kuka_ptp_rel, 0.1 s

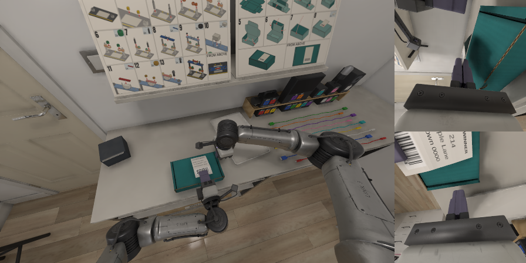R joints 71 44 -83 112 75 -89 -24, 471 -186 116, 0 1 -100, 100 2 0, 0. L joints 35 5 -90 108 -48 -99 -11, 403 -89 105, 99 1 -12, -12 0 -99, 0. Torso joints 395. Base. Head -14 54. Camera 231 -18 675, 57 -14 -81, -24 -97 0

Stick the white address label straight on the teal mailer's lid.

R: PTP_REL {A1 -0.03, A2 -2.35, A3 -0.09, A4 -1.49, A5 -0.33, A6 -0.23, A7 0.81}
L: PTP_REL {A1 -0.30, A2 0.22, A3 -0.15, A4 -0.49, A5 -0.24, A6 0.41, A7 0.60}
L: GRIP(0.0)
